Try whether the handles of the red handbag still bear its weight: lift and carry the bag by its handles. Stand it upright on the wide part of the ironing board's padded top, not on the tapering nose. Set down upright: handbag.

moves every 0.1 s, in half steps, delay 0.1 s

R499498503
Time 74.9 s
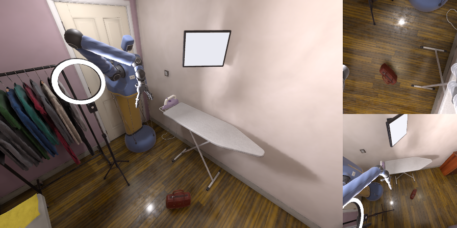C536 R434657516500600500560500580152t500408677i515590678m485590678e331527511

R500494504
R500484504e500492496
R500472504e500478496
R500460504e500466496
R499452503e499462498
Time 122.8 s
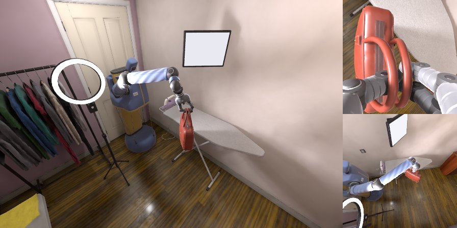C536 R531651472541590514591458504000t500492676i515508678m485504675e402602518

R516432592500466500500e553468573
R520442597500468500500e550474573
R527454600500468500500e550482568
R532462601500468500500
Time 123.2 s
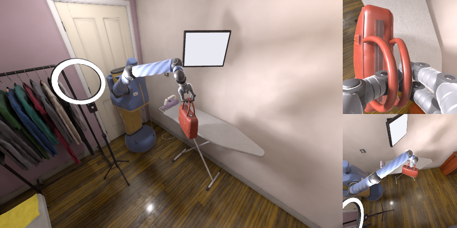C536 R536638492536590524587458527000t500492676i515508678m485504675e409593532

R538476603500468500500
R540488604500466500500
R544498602500468500500
R549506599501470497500t500508497i500493497
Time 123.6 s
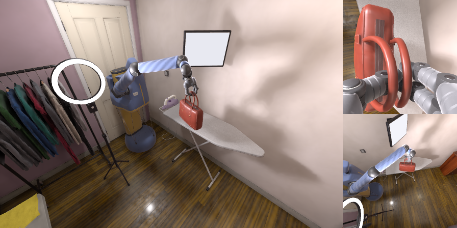C536 R545635514529590532578458547000t500492676i515508678m485504675e418589545

R553518597501474497500
R553528589500480500500
R553534581500484500500
R549536574501488497500
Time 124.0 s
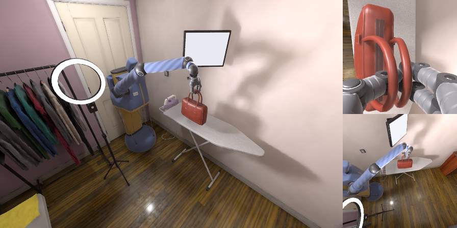C536 R557641533523590536568458560000t500493676i515508678m485504675e428593555

R540536562501494497500
R533538550
R528538542500498500500
R523538533
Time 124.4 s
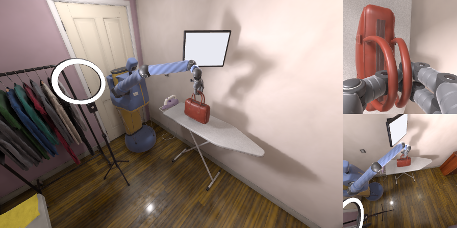C536 R566651546522590538565458563000t500492676i515508678m485504675e435599558

R515536522
R504532511
R498528504
R497522502
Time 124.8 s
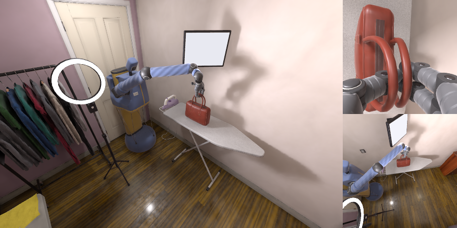C536 R569660549522590538564458564000t500492676i515508678m485504675e438603557

R498514504
R498510504
Ri500491497m500495499
R498502504t500508497
